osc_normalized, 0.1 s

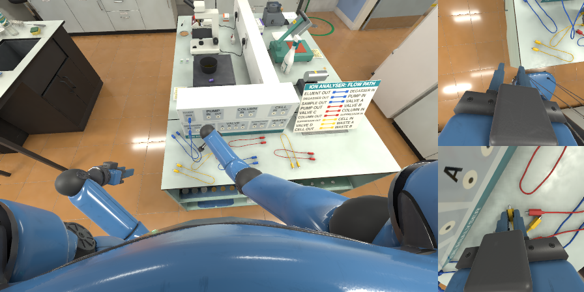R 598 -46 829, 26 -26 -93, -71 -70 0, 14. L 377 359 1027, 47 -14 -87, -29 -96 0, 30. Base. Camera 97 -5 1670, 50 -4 -87, -8 -100 0

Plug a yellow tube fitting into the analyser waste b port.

[-0.003, 0.002, 0.017, 0.000, 0.000, 0.000, 1.00, 0.000, 0.000, 0.000, 0.000, 0.000, 0.000, 0.37, 0.000, 0.000, 0.000]
